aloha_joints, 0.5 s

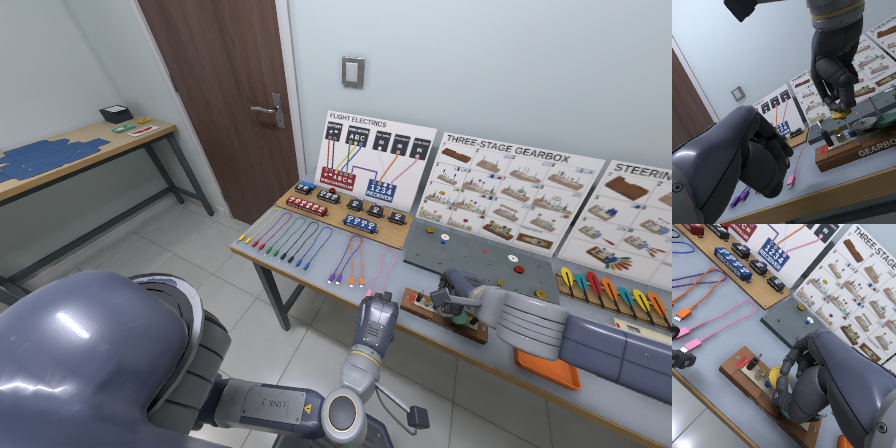R joints 44 95 -109 122 41 -55 86, 441 -84 71, 5 11 -99, 97 24 7, 0, tips 19 36 106, 20 52 108, 7 45 63, -10 43 56, -22 42 51. L joints -74 -18 3 117 -82 -72 86, 373 18 70, 76 -7 -65, -65 -9 -75, 0, tips 21 -44 80, 18 -48 125, 6 -43 74, -10 -40 66, -22 -38 60. Torso joints 508. Base. Camera 105 35 572, 64 31 -70, 43 -90 0
[-1.297, -0.308, 0.050, 2.040, -1.440, -1.265, 1.502, 0.00, 0.021, -0.044, 0.080, 0.018, -0.048, 0.125, 0.006, -0.043, 0.074, -0.010, -0.040, 0.066, -0.022, -0.038, 0.060, 0.766, 1.663, -1.897, 2.121, 0.723, -0.953, 1.503, 0.00, 0.019, 0.036, 0.106, 0.020, 0.052, 0.108, 0.007, 0.045, 0.063, -0.010, 0.043, 0.056, -0.022, 0.042, 0.051, 0.508, 0.000, 0.000, 0.000]

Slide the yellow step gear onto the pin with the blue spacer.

[-1.297, -0.308, 0.050, 2.041, -1.440, -1.266, 1.501, 0.00, 0.021, -0.044, 0.081, 0.017, -0.049, 0.125, 0.006, -0.043, 0.075, -0.010, -0.041, 0.066, -0.022, -0.039, 0.061, 0.789, 1.733, -1.847, 2.066, 0.923, -0.891, 1.382, 0.00, 0.020, 0.045, 0.101, 0.021, 0.043, 0.103, 0.007, 0.045, 0.063, -0.010, 0.043, 0.056, -0.021, 0.042, 0.051, 0.507, 0.000, 0.000, 0.000]
